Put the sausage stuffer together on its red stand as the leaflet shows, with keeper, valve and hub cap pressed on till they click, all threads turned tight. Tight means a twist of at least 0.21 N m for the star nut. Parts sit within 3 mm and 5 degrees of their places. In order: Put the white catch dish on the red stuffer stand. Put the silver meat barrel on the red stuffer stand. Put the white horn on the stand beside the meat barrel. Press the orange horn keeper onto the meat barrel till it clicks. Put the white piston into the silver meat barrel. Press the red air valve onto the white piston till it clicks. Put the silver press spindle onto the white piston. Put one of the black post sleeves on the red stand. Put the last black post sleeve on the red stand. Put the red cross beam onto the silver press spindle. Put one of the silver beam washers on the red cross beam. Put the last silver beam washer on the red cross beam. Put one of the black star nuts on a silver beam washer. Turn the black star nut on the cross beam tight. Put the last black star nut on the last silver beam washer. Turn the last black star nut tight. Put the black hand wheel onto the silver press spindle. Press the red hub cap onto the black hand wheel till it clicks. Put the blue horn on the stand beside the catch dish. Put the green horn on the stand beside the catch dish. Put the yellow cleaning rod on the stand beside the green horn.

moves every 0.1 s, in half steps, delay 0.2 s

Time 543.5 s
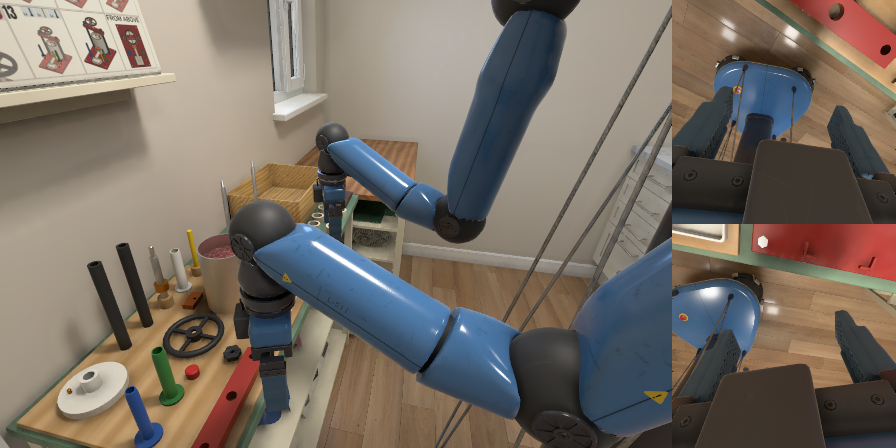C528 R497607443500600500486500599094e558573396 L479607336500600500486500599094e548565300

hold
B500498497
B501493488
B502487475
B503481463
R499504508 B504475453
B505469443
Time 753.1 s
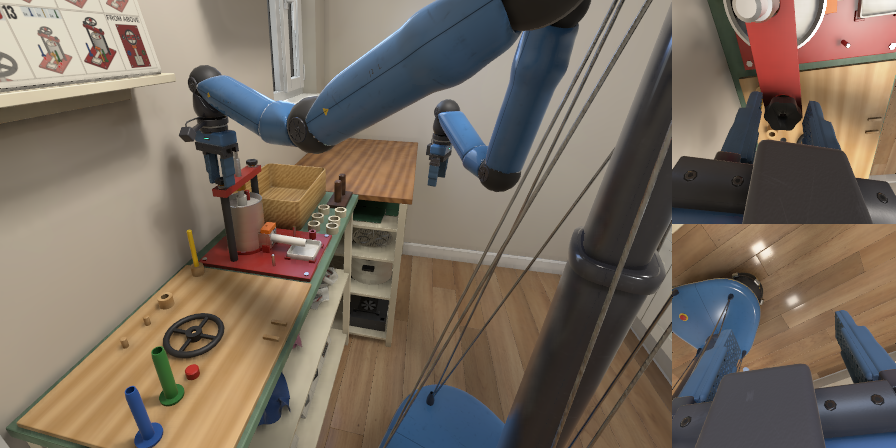C528 R588607535500600500553500585094e604573460 L428579454500600500591500458042e490532405

L500500498502384500500
L500500500502386500500
L500500500500386498500
L502500500500386498500
L502498500500386500500
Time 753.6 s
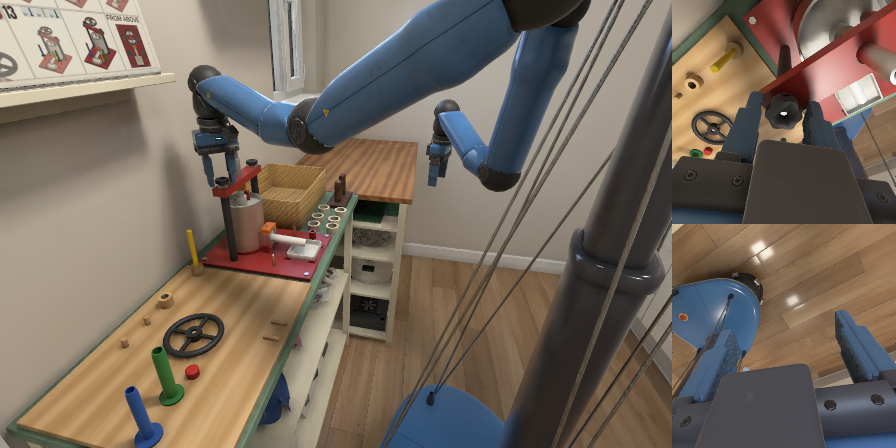C528 R588607535500600500553500585094e604573460 L428579454500600501579500561042e490533405

L500498500500386500500
L500500500500386500500
L500500498500384500500
L500500498500384500500
L500498500500386500500
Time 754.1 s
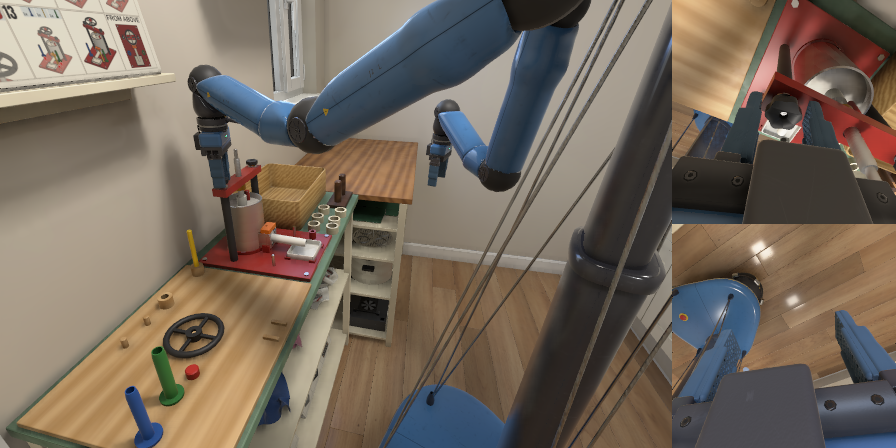C528 R588607535500600500553500585094e604573460 L428579454500600500483500599042e490532405

L500498500502386500500
L502498500502386500500
L502500500500386498500
L500500500500394498460
L500500500500432500460
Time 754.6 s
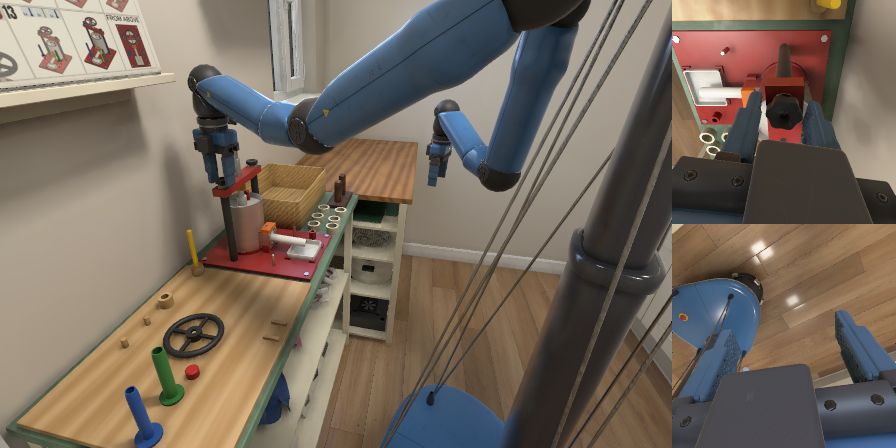C528 R588607535500600500553500585094e604573460 L428579454500600501405500531042e490533405

L500500500500472500460
hold
L502498498500500500467
hold
hold
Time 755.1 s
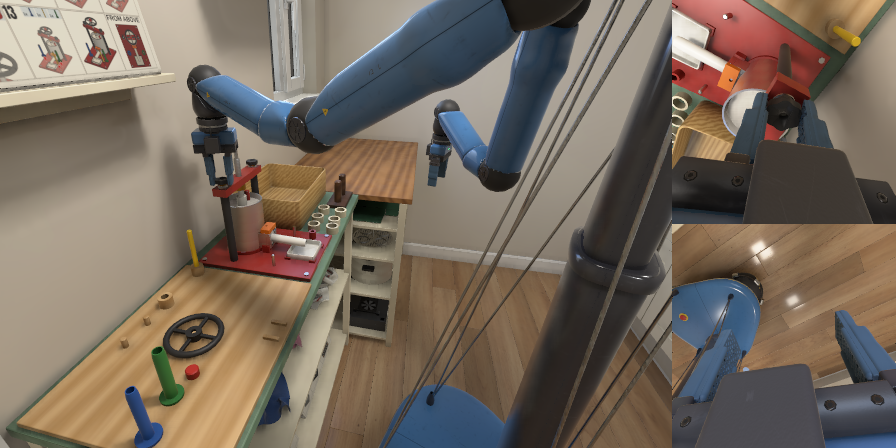C528 R588607535500600500553500585094e604573460 L428579454500600501401500489032e490532405

hold
hold
L502498500500548500500
L502498500500596500500
L502498498500614500500
L502498498500614500500
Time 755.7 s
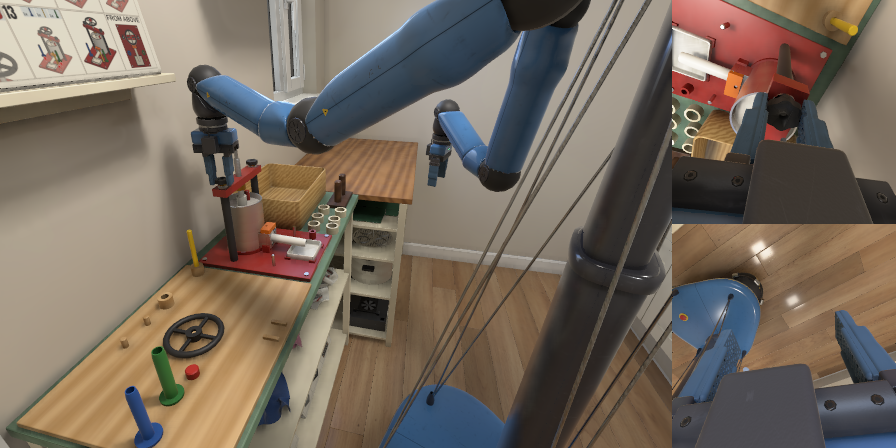C528 R588607535500600500553500585094e604573460 L428579454500600500401500514032e490532405

L502498498500614500500
L502498498500614500500
L502498498500614500500
L502498498500616500500
L502498498500616500500
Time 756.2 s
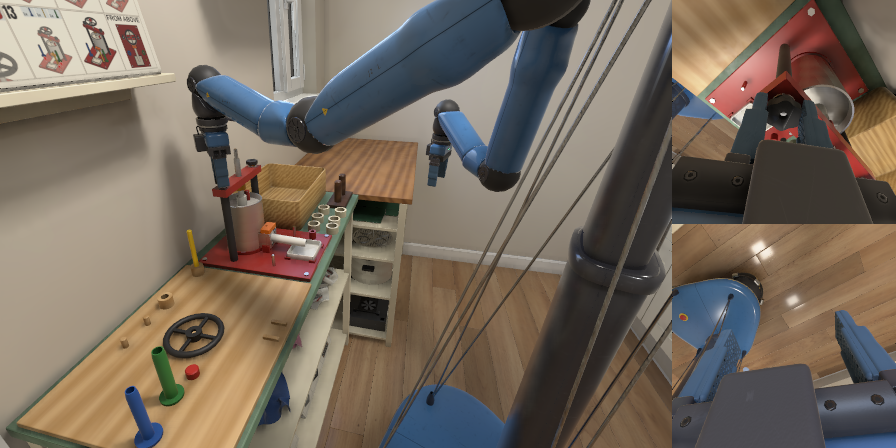C528 R588607535500600500553500585094e604573460 L428579454500600500465500594032e490532405

L502498498502614500500
L502498498502614500500
L502498498502614500500
L502498498502614500500
L502498498502616500500
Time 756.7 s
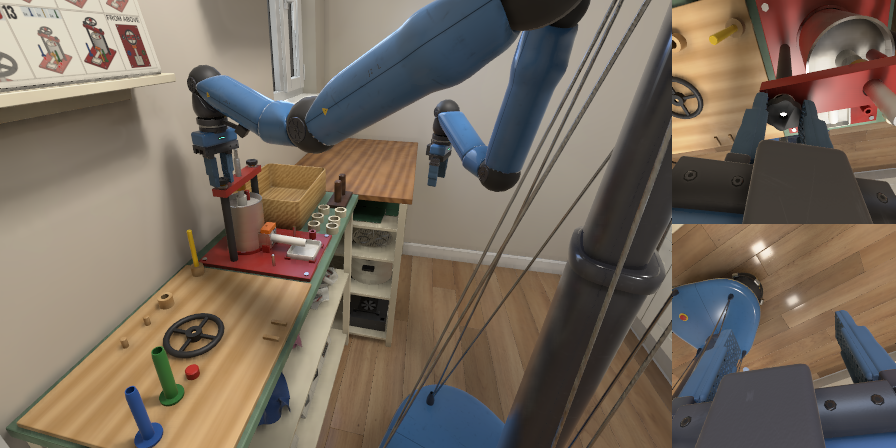C528 R588607535500600500553500585094e604573460 L428579454500600500567500574032e490532405

L502498498500616500500
L502498498500614500500
L502498498500614500500
L502498498500614500500
L502498498500614500500
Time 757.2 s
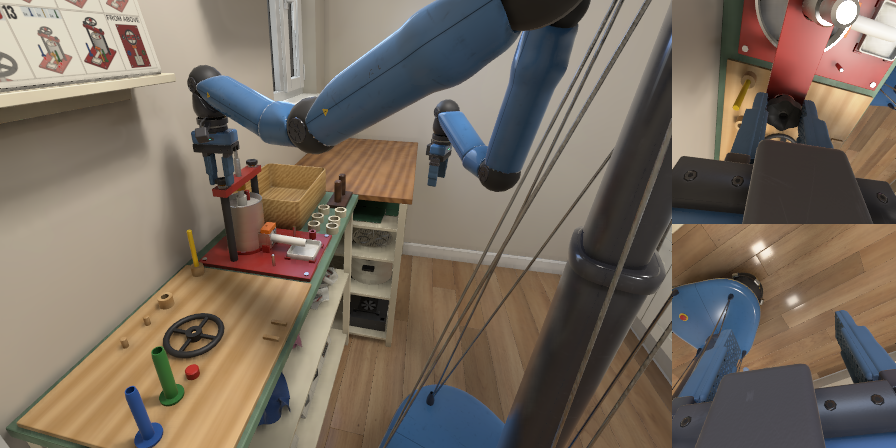C528 R588607535500600500553500585094e604573460 L428579454500600500597500475032e490532405

L502498498500614500500
L502498498500614500500
L502498498500616500500
L502498498500616500500
L502498498500606500510
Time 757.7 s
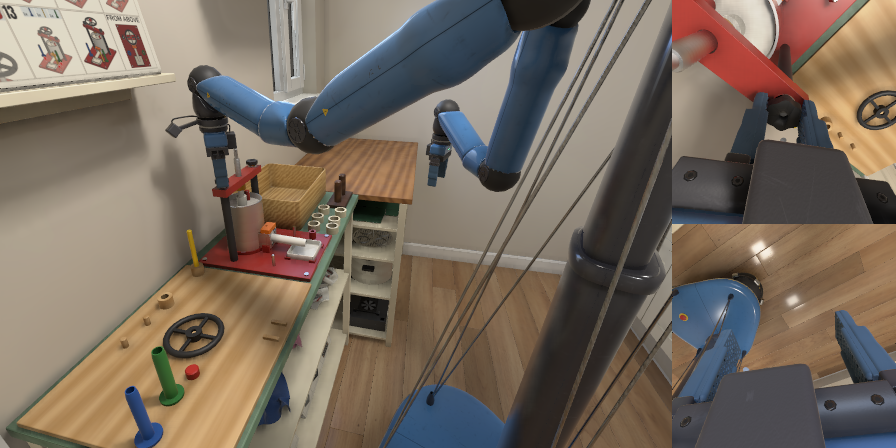C528 R588607535500600500553500585094e604573460 L428579454500600500523500403032e490532405

L502498498500568500500
L502498498500528500500
hold
L500500500
hold
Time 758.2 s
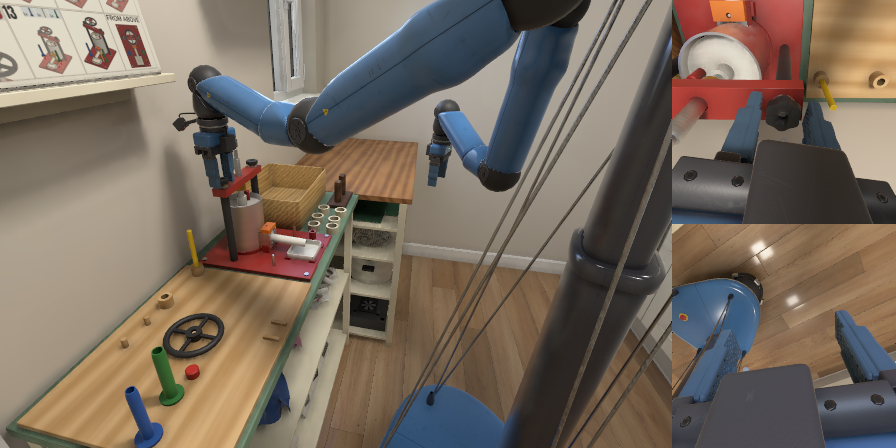C528 R588607535500600500553500585094e604573460 L428579454500600500460500408042e490533405

hold
hold
hold
L500498500500452500500
L500498500500404500500
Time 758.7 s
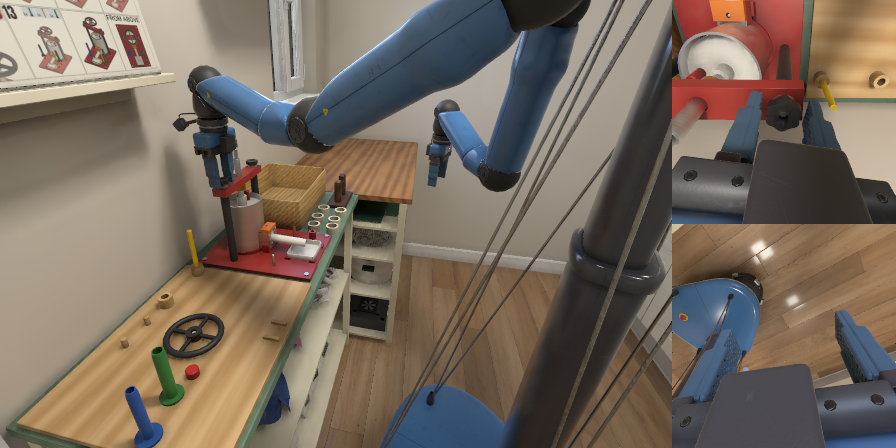C528 R588607535500600500553500585094e604573460 L428579454500600500460500408042e490532405

L500500498500386500500
L500500498500386500500
L500500500500386500500
L500500500500386500500
L502498500500386500500
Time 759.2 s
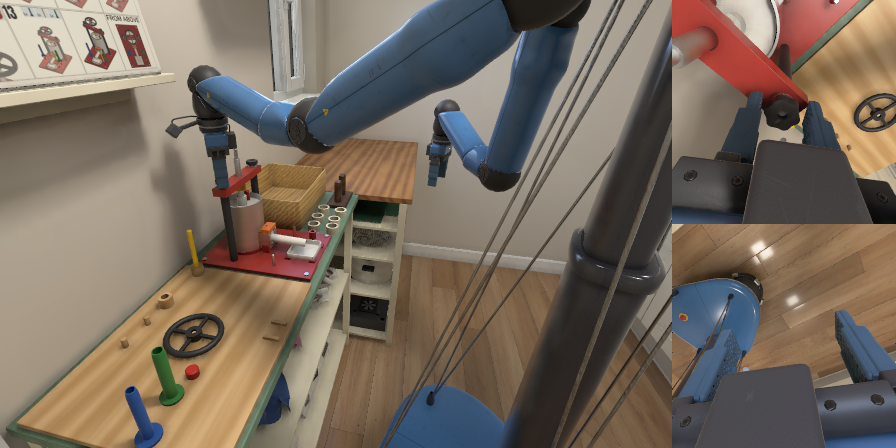C528 R588607535500600500553500585094e604573460 L428579454500600500547500412042e490533405

L502498500500384500500
L500500500500384500500
L500500500500386500500
L500500500500386500500
L500500500500386498500
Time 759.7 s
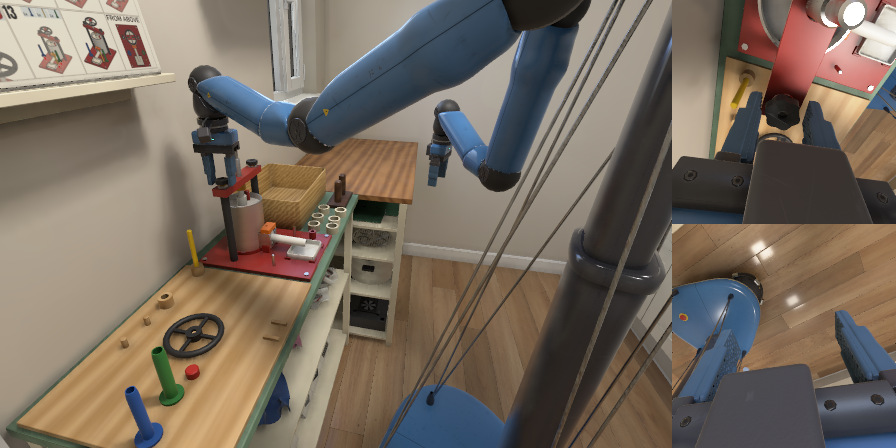C528 R588607535500600500553500585094e604573460 L428579454500600500599500511042e490533405

L500498498500386498500
L500498498500386500500
L500500500500386500500
L502500500500386500500
L500498500500386500500
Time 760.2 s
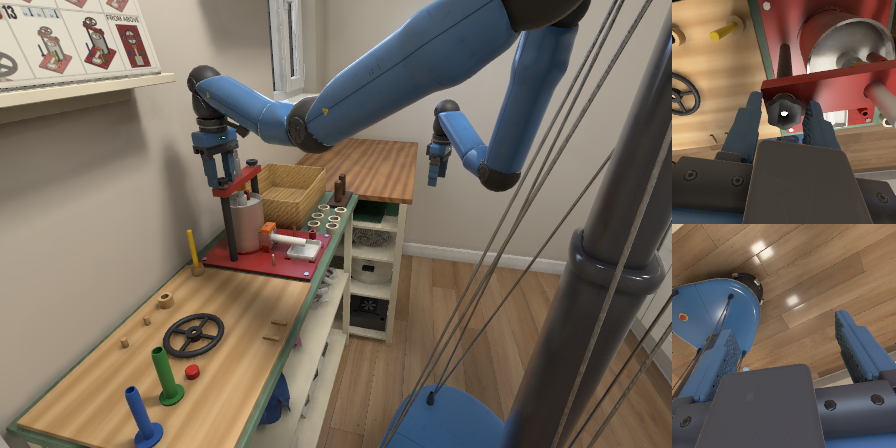C528 R588607535500600500553500585094e604573460 L428579454500600500546500589042e490532405

L500498500500386500500
L500500500500386500500
L500500500500386500500
L500500500500384500500
L500498500500386500500
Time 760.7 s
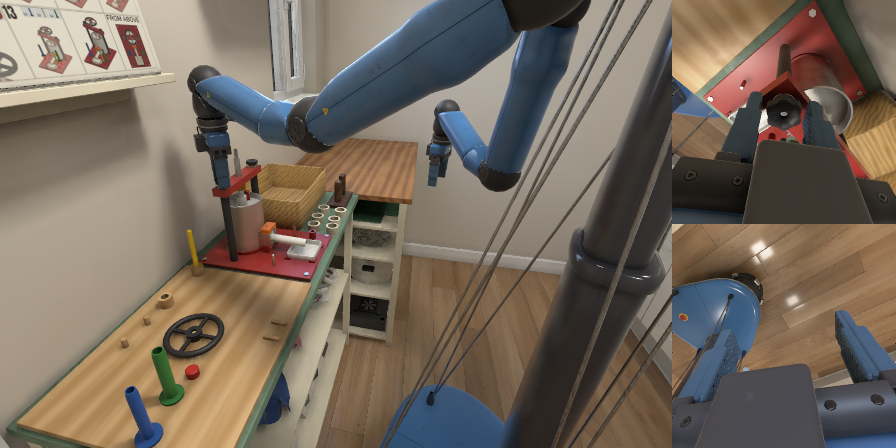C528 R588607535500600500553500585094e604573460 L428579454500600500443500582042e490532405

L502498498500386500500
L502500498500392500460
L500500500500432500460
L500500500500474500460
hold
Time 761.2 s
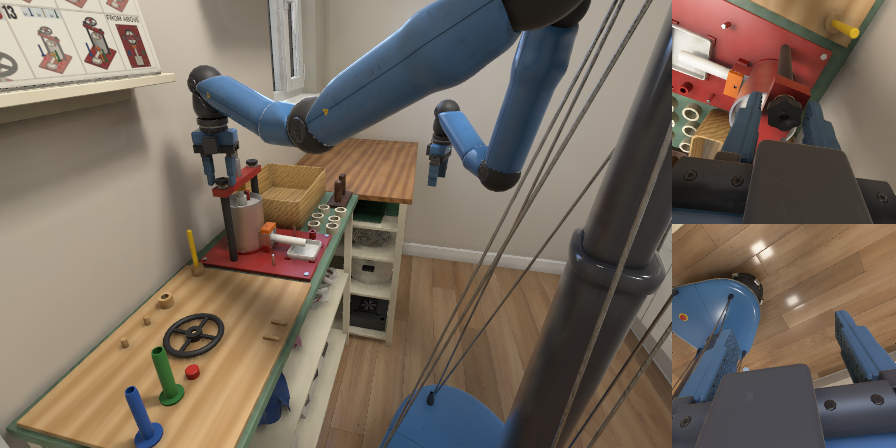C528 R588607535500600500553500585094e604573460 L428579454500600500400500494042e490532405

hold
L502498500500500500490
L502498500500500500490
L502498500500500500490
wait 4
L502498500500548500500
L502498500500596500500
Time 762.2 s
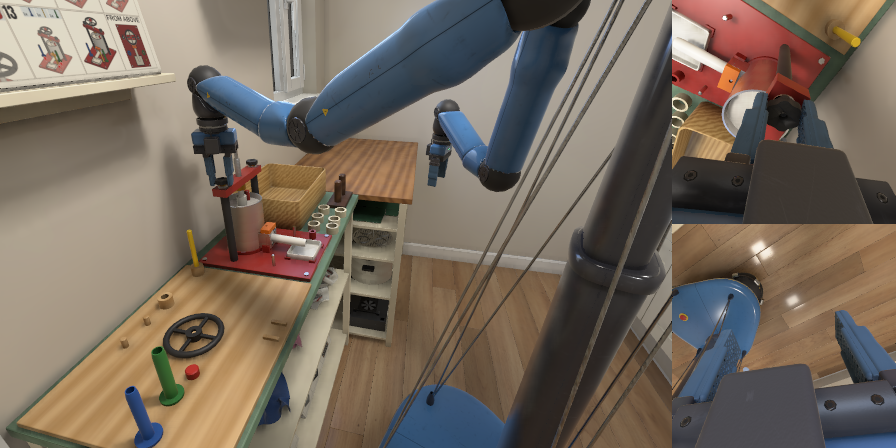C528 R588607535500600500553500585094e604573460 L428579454500600500401500489031e490532405

L502498500500614500500
L502498500500614500500
L502498500500614500500
L502498500502614500500
L502498500502614500500
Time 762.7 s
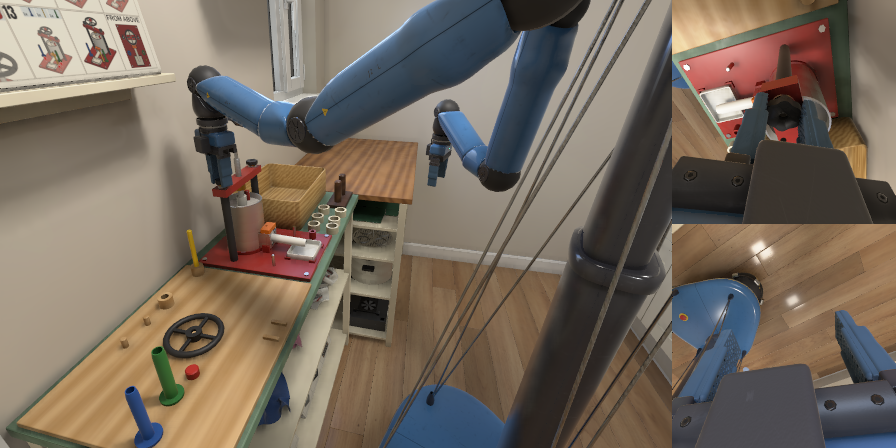C528 R588607535500600500553500585094e604573460 L428579454500600500429500571031e490532405

L504498500500616500500
L504498498500616500500
L504498498502614500500
L504498498500614500500
L504498498500614500500
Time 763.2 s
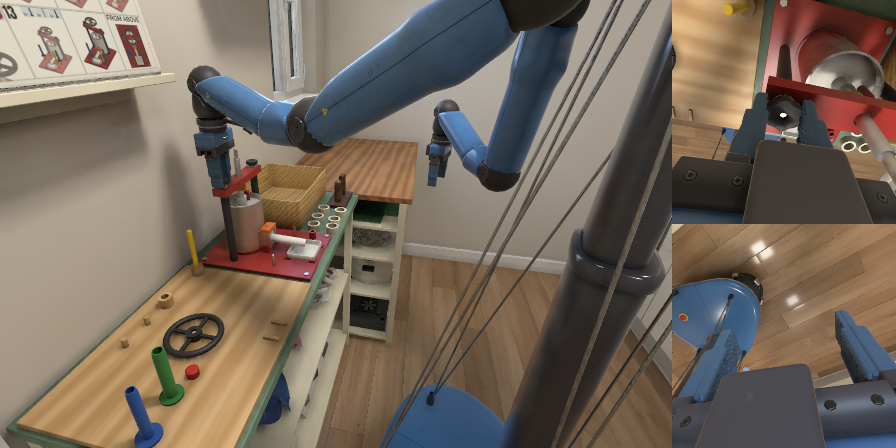C528 R588607535500600500553500585094e604573460 L428579454500600500530500595031e490532405

L502498498500616500500
L502498498500614500500
L502500498500614500500
L502500498500614500500
L502500498500614500500
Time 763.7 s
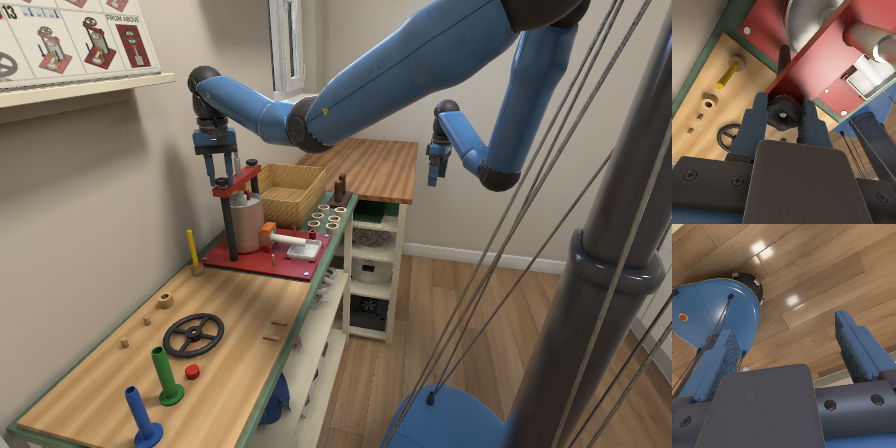C528 R588607535500600500553500585094e604573460 L428579454500600500598500518031e490532405

L502500498500614500500
L502500498500616500500
L500500498500616500500
L500500498500614500500
L500500498500614500500
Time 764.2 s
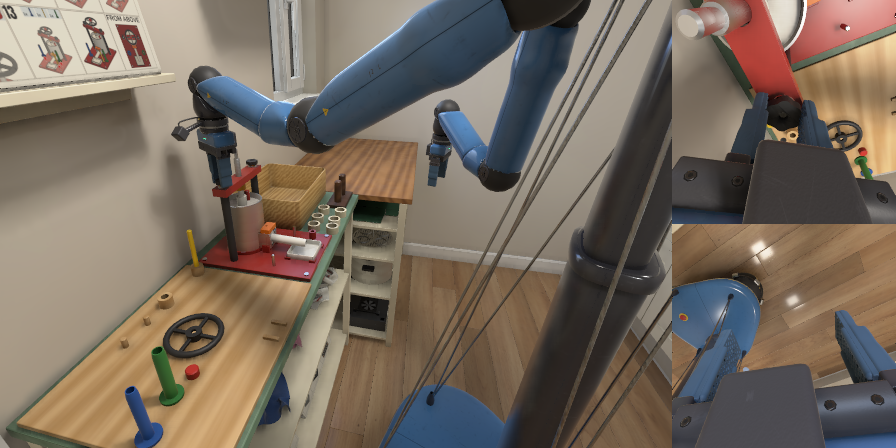C528 R588607535500600500553500585094e604573460 L428579454500600500561500421031e490532405

L500500498500614500500
L500500498500608500510
L500500498500570500500
L500498500500526500500
L500498500500506500500
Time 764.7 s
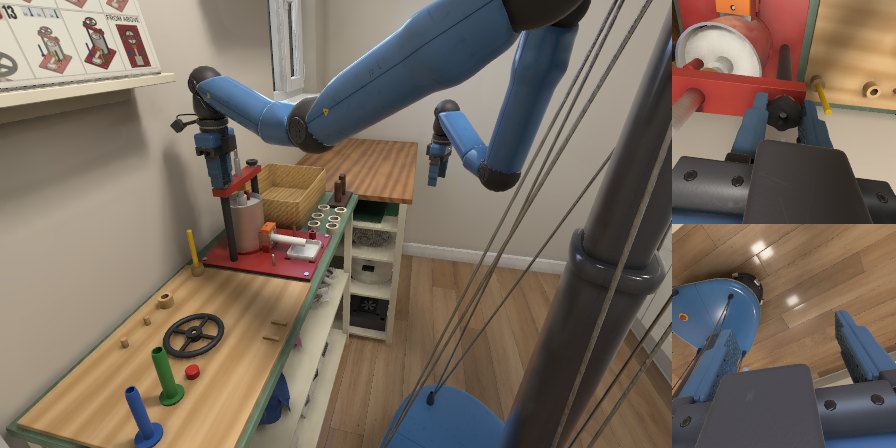C528 R588607535500600500553500585094e604573460 L428579454500600500465500406031e490532405

hold
hold
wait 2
L500500500500452500500
L500500498500402500500
L500500498500386500500
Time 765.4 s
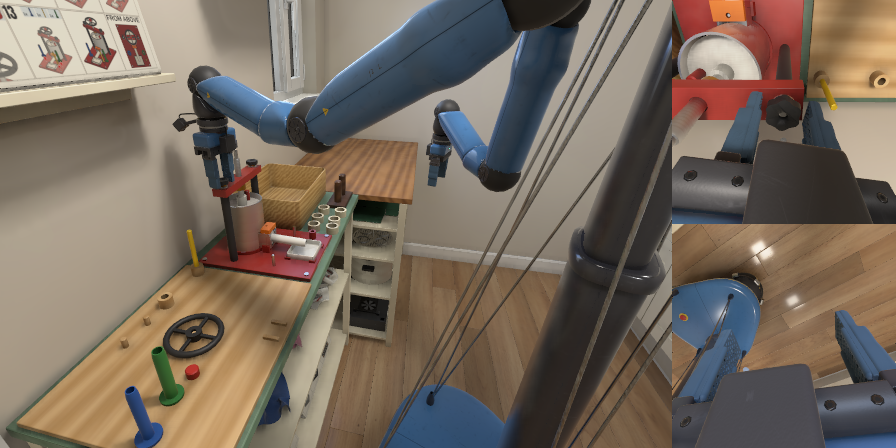C528 R588607535500600500553500585094e604573460 L428579454500600500460500409041e490532405

L502500500500386500500
L502500500500386500500
L500498500500386500500
L500498500500386500500
L500500500500386500500
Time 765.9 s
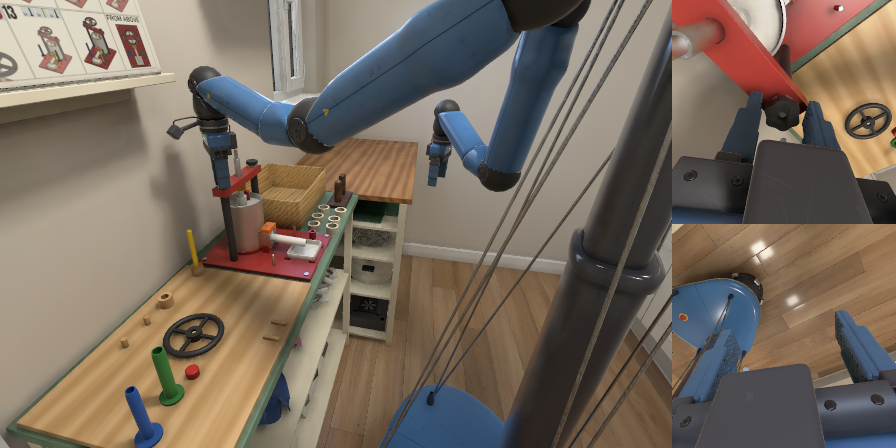C528 R588607535500600500553500585094e604573460 L428579454500600500556500417041e490533405

L500500500500386500500
L500500498500386500500
L500498500500386500500
L500500500500386498500
L502500500500386500500
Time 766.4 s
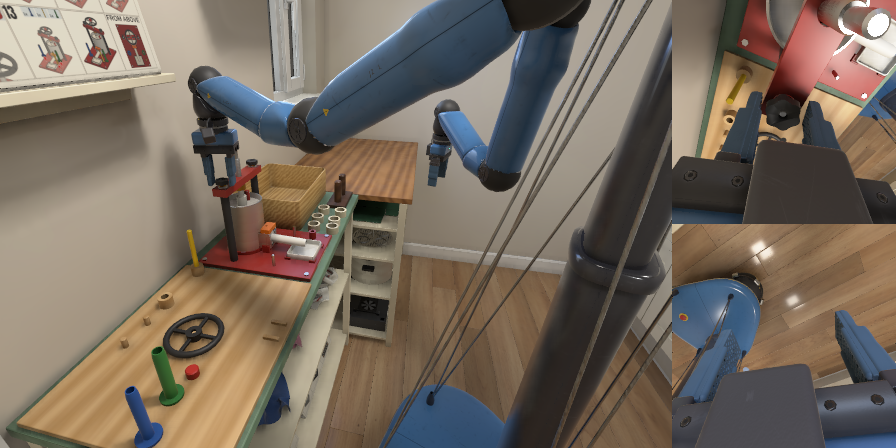C528 R588607535500600500553500585094e604573460 L428579454500600500599500511041e490533405

L500498498500384500500
L500498500500384500500
L500500500500386500500
L502500500502386500500
L500500500502386500500
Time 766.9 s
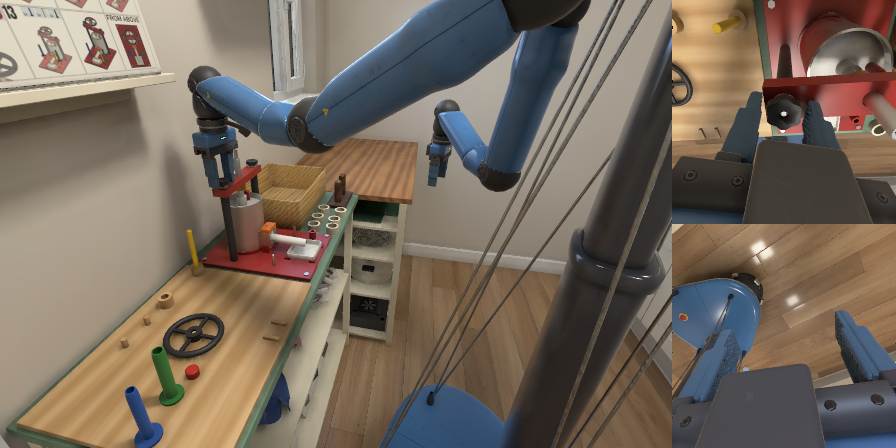C528 R588607535500600500553500585094e604573460 L428579454500600500536500593041e490532405

L500500498500386500500
L500498498500386498500
L500498500500386500500
L500500500500386500500
L502500500500386500500
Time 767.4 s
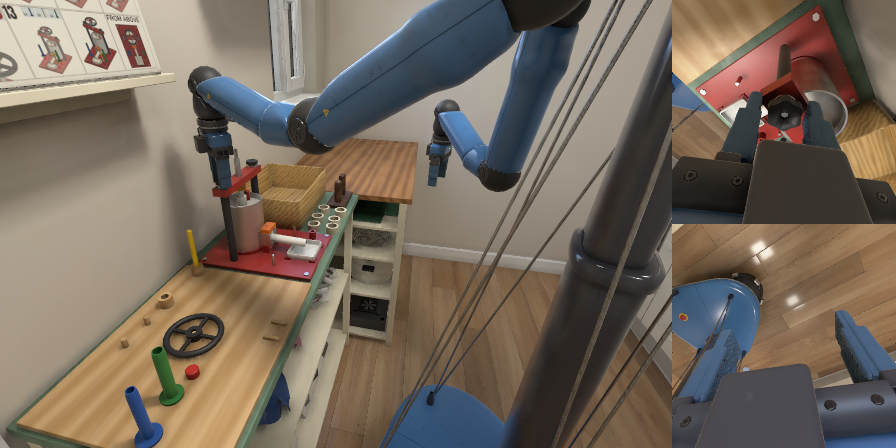C528 R588607535500600500553500585094e604573460 L428579454500600501427500568041e490533405

L500500500500394500460
L500498500500432500460
L500498500500472500460
hold
hold
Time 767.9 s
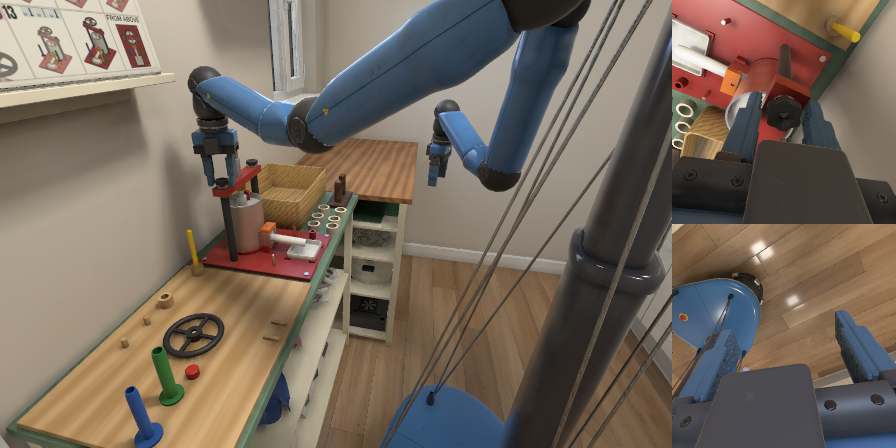C528 R588607535500600500553500585094e604573460 L428579454500600500400500492041e490532405

L502500500500500500490
L502500500500500500490
L502500500500500500490
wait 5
L502500500500548500500
L502500500500598500500
L502500500500614500500
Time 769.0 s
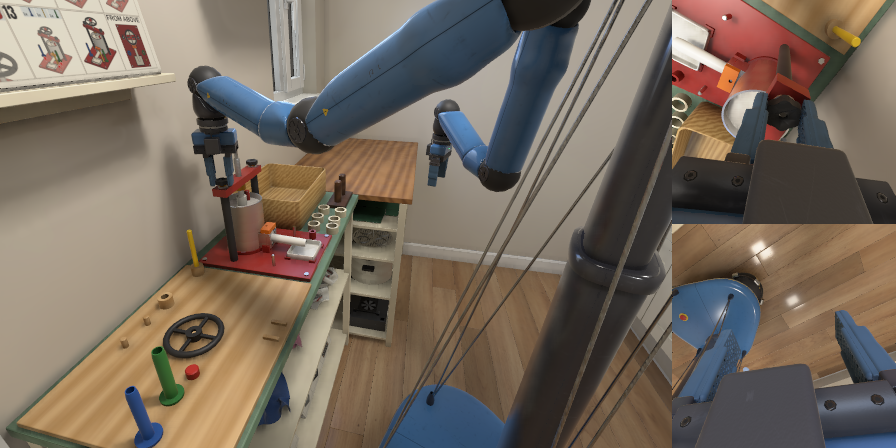C528 R588607535500600500553500585094e604573460 L428579454500600500401500489031e490532405

L502500500500616500500
L502500500500616500500
L502500500500616500500
L502500500500616500500
L502500498500616500500
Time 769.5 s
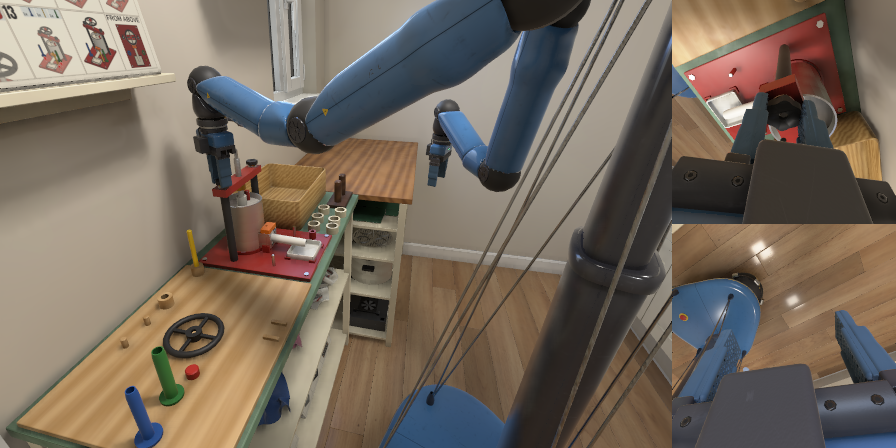C528 R588607535500600500553500585094e604573460 L428579454500600500437500578031e490532405

L502500498500616500500
L502500498500616500500
L502500498500616500500
L502500498500616500500
L502500498500616500500
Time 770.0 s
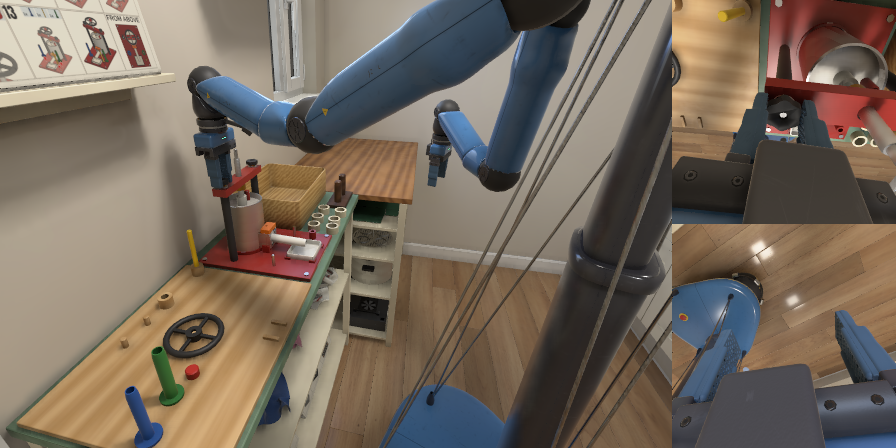C528 R588607535500600500553500585094e604573460 L428579454500600500540500592031e490532405

L502500498500616500500
L502500498500616500500
L502500498500616500500
L502500498500616500500
L502500498500616500500
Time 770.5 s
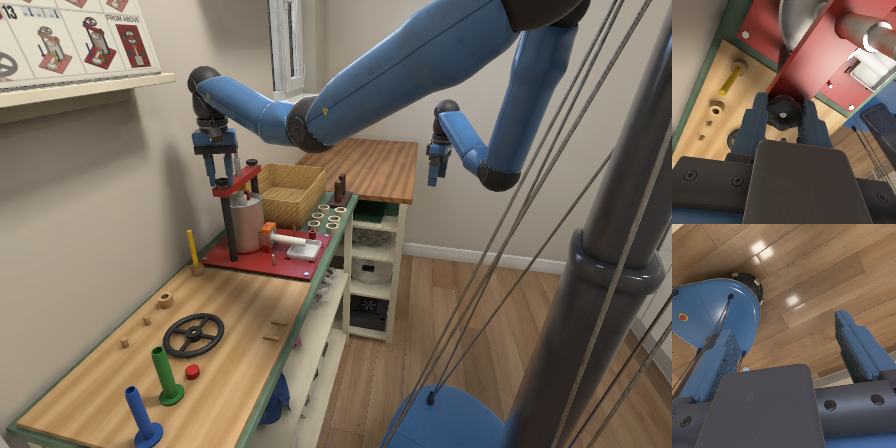C528 R588607535500600500553500585094e604573460 L428580454500600500600500507031e490532405

L502500498500616500500
L500500498500614500500
L500500498500616500500
L500500498502616500500
L500500498502614500500
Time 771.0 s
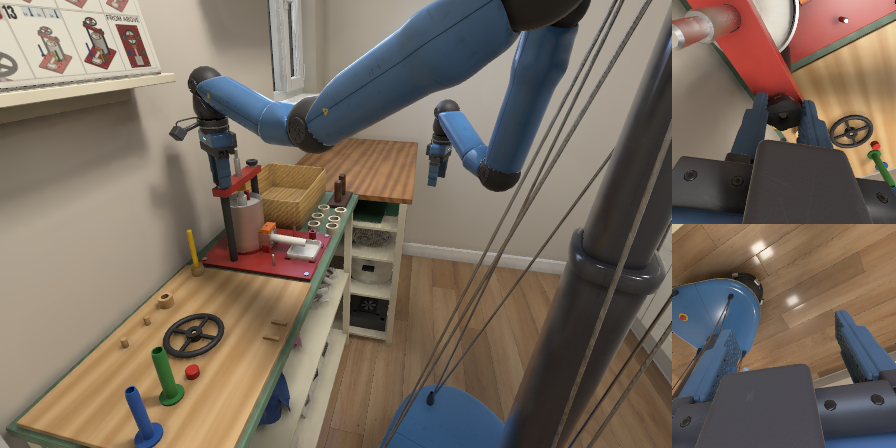C528 R588607535500600500553500585094e604573460 L428580454500600500553500415031e490532405

L500500498500606500510
L500500498500568500500
L500500498502528500500
hold
hold
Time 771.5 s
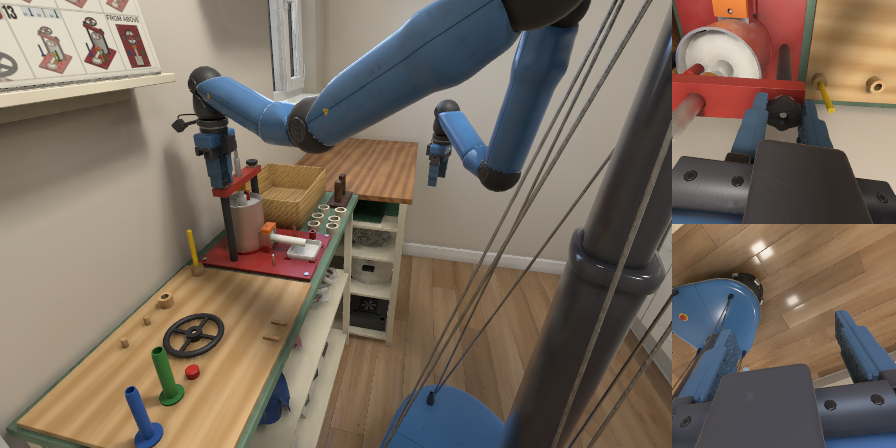C528 R588607535500600500553500585094e604573460 L428580454500600500463500407031e490532405

hold
hold
hold
hold
L502500502500452500500
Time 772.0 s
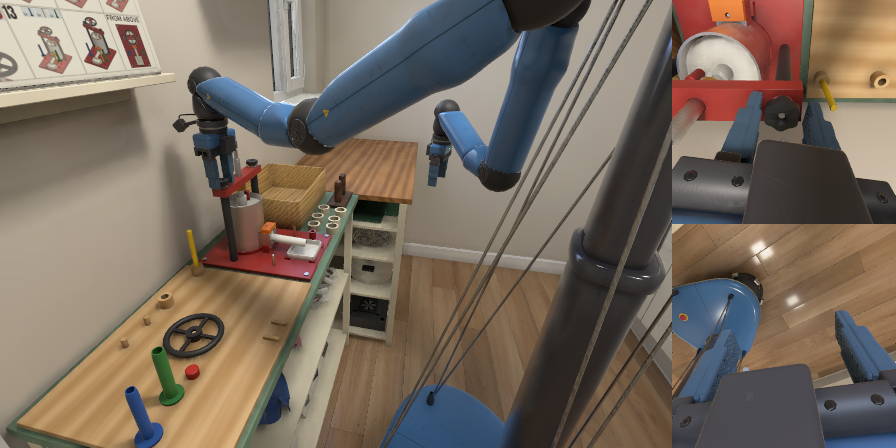C528 R588607535500600500553500585094e604573460 L428580454500600501460501408041e490533404

L502500500500404500500
L500498500500386500500
L500498500500386500500
L500500500500386498500
L500500500500386498500
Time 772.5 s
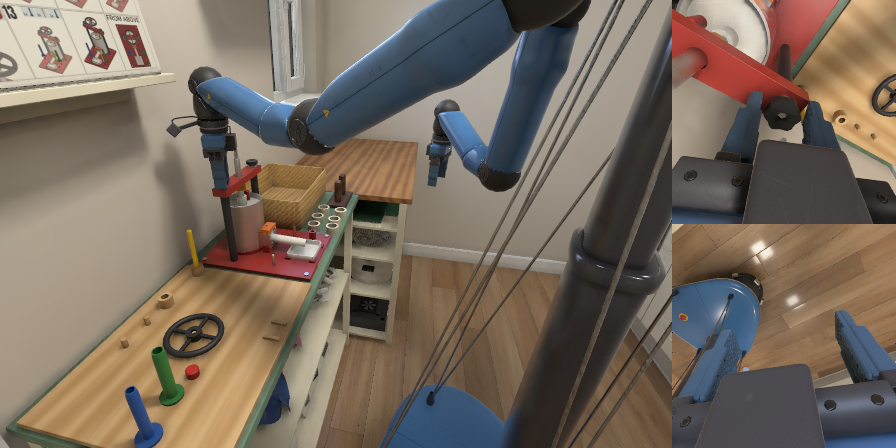C528 R588607535500600500553500585094e604573460 L428580454500600501527501404041e491533404

L500498500500386500500
L500498500500386500500
L502500498500386500500
L500500498500386500500
L500500500500386498500
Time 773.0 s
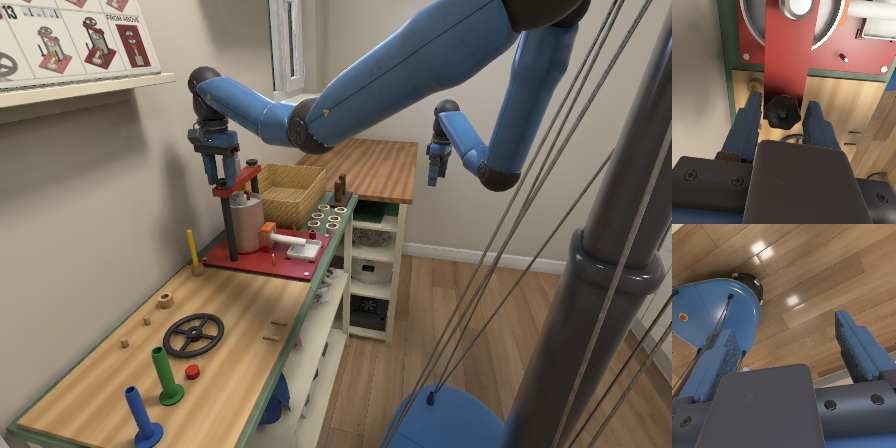C528 R588607535500600500553500585094e604573460 L428580454500600501598500478041e490533405

L500498500500384498500
L500498500500384500500
L500500500500386500500
L502500500500386500500
L500500500500386500500
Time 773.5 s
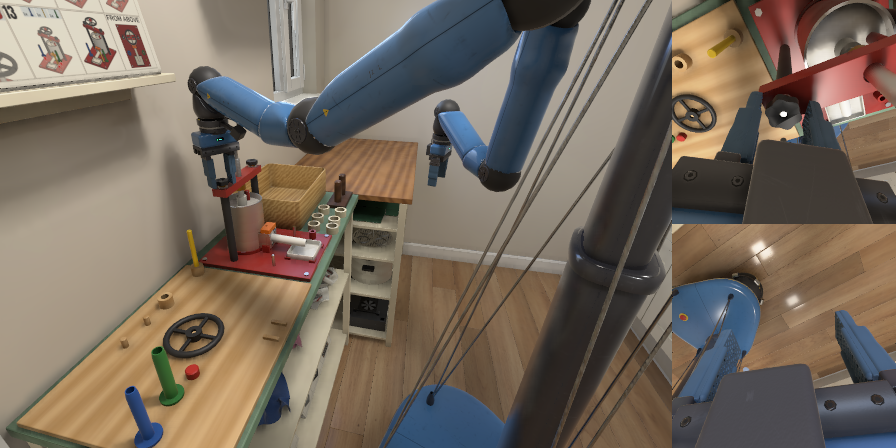C528 R588607535500600500553500585094e604573460 L428580454500600500564500577041e490533405

L500500500500386500500
L500498498500386500500
L500498498502386500500
L500500500502386500500
L500500500500386498500
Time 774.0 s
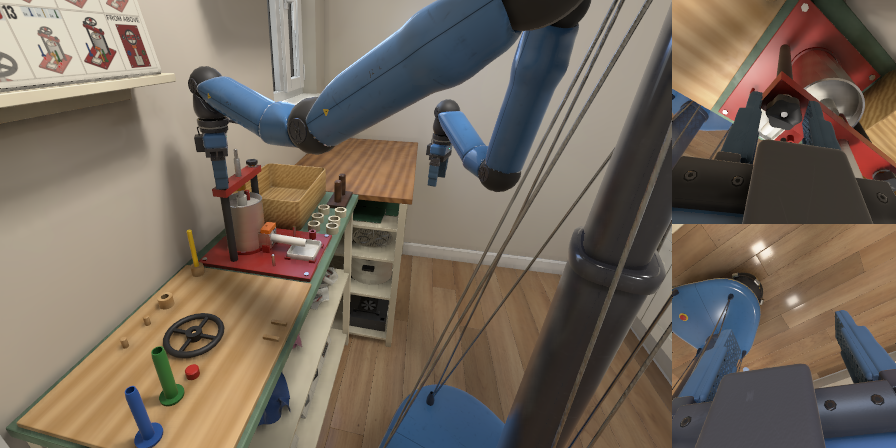C528 R588607535500600500553500585094e604573460 L428580454500600500463500593041e490533405

L502500500500386498500
L500498500500384500500
L500500500500392500460
L500500500500432500460
L502500500500474500460
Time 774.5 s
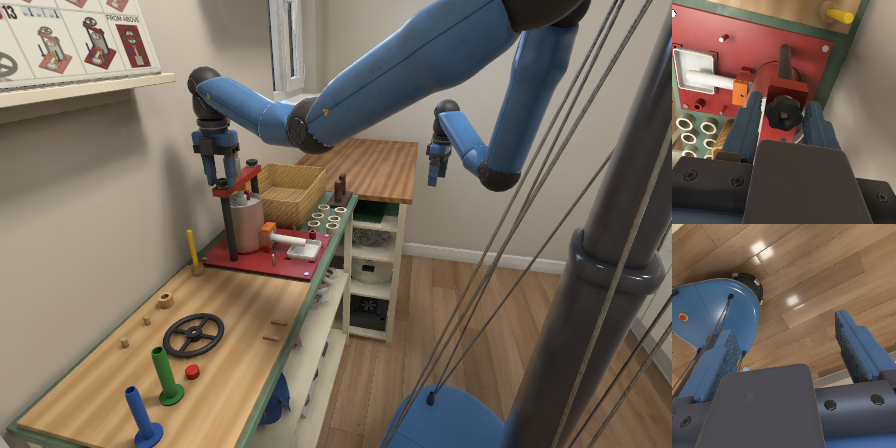C528 R588607535500600500553500585094e604573460 L428580454500600500401500510041e490533405

hold
hold
L502498498500500500467
hold
hold
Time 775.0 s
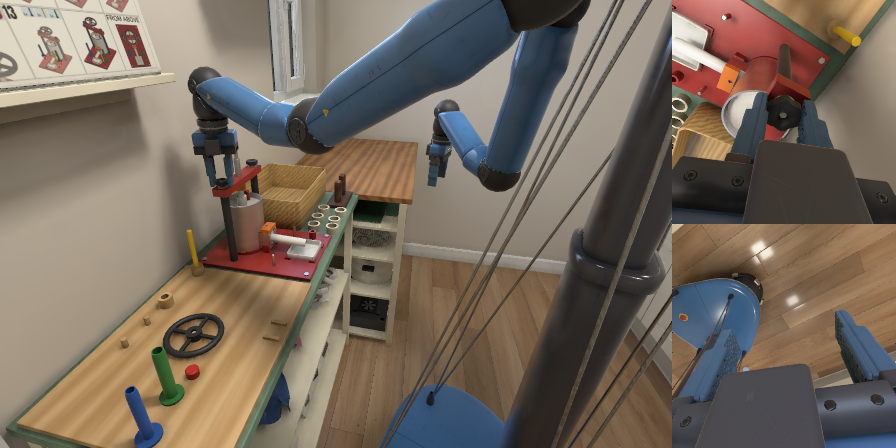C528 R588607535500600500553500585094e604573460 L428580454500600501401500489031e490533405

hold
L502498500500544500500
L502498500500590500500
L502498498500606500500
L502498498500606500500
L502498498500606500500
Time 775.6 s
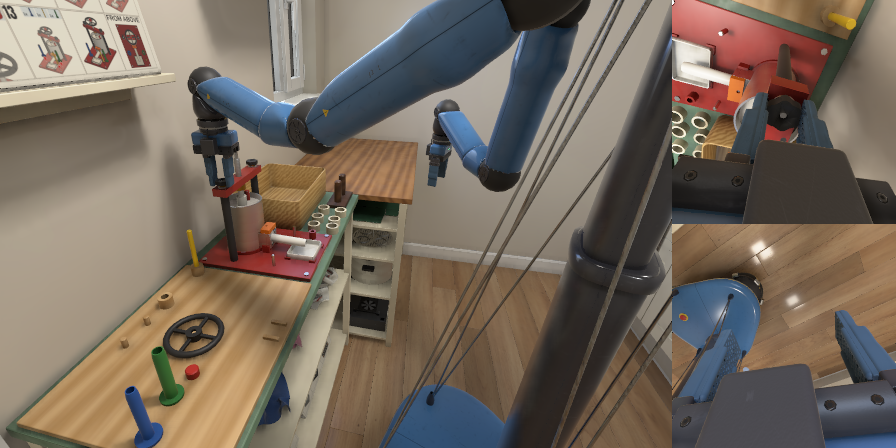C528 R588607535500600500553500585094e604573460 L428580454500600501402500522031e490533405

L502498498500606500500
L502498498500606500500
L502498498500606500500
L502498498500606500500
L502498498500606502500
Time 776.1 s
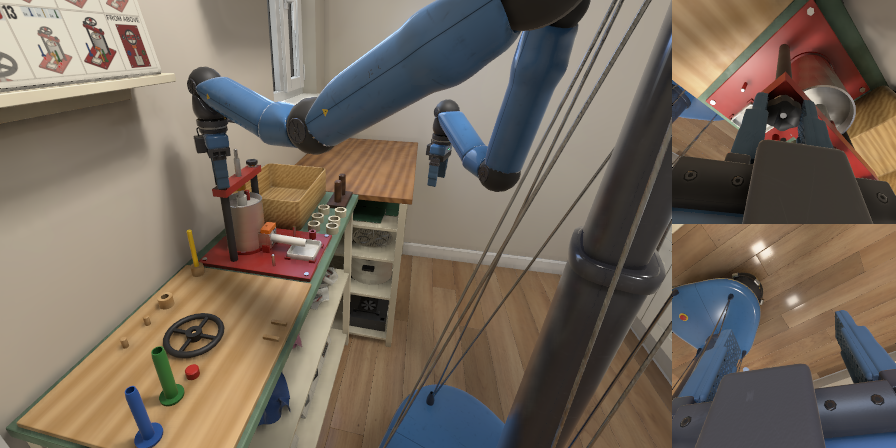C528 R588607535500600500553500585094e604573460 L428580454500600500466500594031e490533405

L502498498500606502500
L502498498500606500500
L502500498500606500500
L502500498500606500500
L502500498500606500500
